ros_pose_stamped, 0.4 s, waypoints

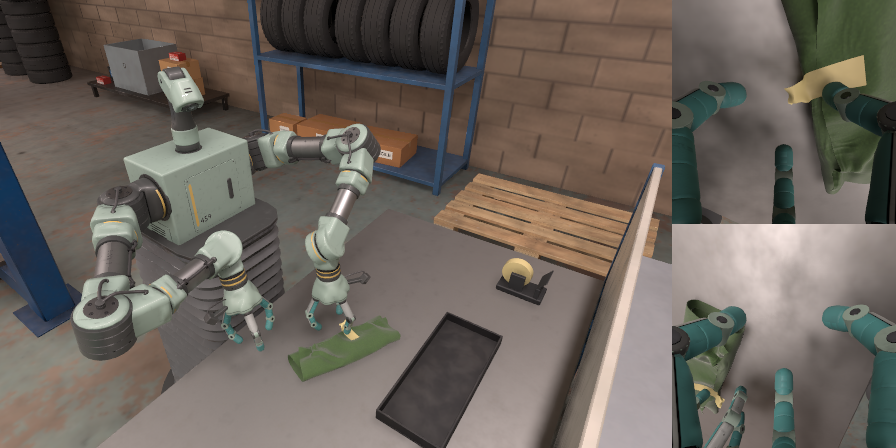R 382 -151 67, 27 0 -96, -85 46 -24, 70, tips 0 -43 147, 38 22 147, -37 21 147. L 486 25 37, 9 1 -100, 99 -14 9, 70, tips 0 43 147, 37 -21 146, -37 -21 146. Base. Camera 990 -604 854, -52 66 -54, 79 61 -1
right_pose: {position: {x: 0.3815, y: -0.1510, z: 0.0674}, orientation: {x: -0.513, y: 0.847, z: -0.069, w: 0.118}}
right_gripper: {position: 0.0700}
right_thumb: {thumb_x: 0.0000, thumb_y: -0.0428, thumb_z: 0.1466}
right_index: {index_x: 0.0376, index_y: 0.0216, index_z: 0.1469}
right_middle: {middle_x: -0.0372, middle_y: 0.0215, middle_z: 0.1468}
left_pose: {position: {x: 0.4856, y: 0.0251, z: 0.0370}, orientation: {x: 0.754, y: 0.656, z: 0.037, w: 0.024}}
left_gripper: {position: 0.0697}
left_thumb: {thumb_x: 0.0000, thumb_y: 0.0433, thumb_z: 0.1472}
left_index: {index_x: 0.0371, index_y: -0.0213, index_z: 0.1464}
left_middle: {middle_x: -0.0368, middle_y: -0.0214, middle_z: 0.1463}
base: {forward: 0.0000, left: 0.0000, turn_left: 0.000}

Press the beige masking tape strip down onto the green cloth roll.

right_pose: {position: {x: 0.3810, y: -0.1516, z: 0.0675}, orientation: {x: -0.513, y: 0.847, z: -0.069, w: 0.119}}
right_gripper: {position: 0.0692}
right_index: {index_x: 0.0377, index_y: 0.0215, index_z: 0.1468}
right_middle: {middle_x: -0.0373, middle_y: 0.0215, middle_z: 0.1468}
left_pose: {position: {x: 0.4678, y: 0.0333, z: 0.0297}, orientation: {x: 0.754, y: 0.656, z: 0.038, w: 0.027}}
left_gripper: {position: 0.0708}
left_thumb: {thumb_x: 0.0000, thumb_y: 0.0430, thumb_z: 0.1472}
left_index: {index_x: 0.0376, index_y: -0.0218, index_z: 0.1463}
left_middle: {middle_x: -0.0369, middle_y: -0.0211, middle_z: 0.1463}
base: {forward: 0.0002, left: -0.0002, turn_left: 0.001}
